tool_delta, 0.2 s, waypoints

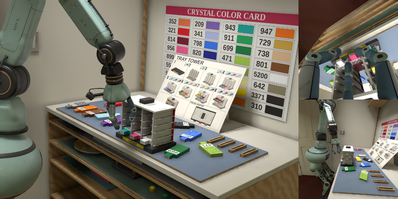R -81 423 1236, 14 98 10, 31 -14 94, 36, tips 0 -27 146, 23 13 147, -22 13 146. Base. Camera 527, 1 26 97, 100 -5 0

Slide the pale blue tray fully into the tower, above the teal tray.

R544527472502503462501t500501500i500500500m500500500 B500500500
